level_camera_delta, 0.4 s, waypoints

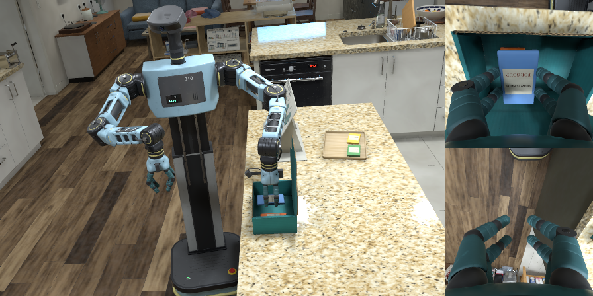R -319 881 1406, 0 100 0, 99 0 11, 26, tips 19 -21 131, 19 21 131, -19 21 131, -19 -21 131. L 87 957 1381, -1 100 1, 5 -1 100, 51, tips 19 33 131, 19 -35 131, -19 -34 131, -19 33 131. Base. Camera 1969, -5 46 88, 99 10 0

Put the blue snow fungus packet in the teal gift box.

R500500500500500500501t500501499i500500500m500500500r500500500 L504562485498501499485t500486497i500523494m500524494r500477494 B500500500
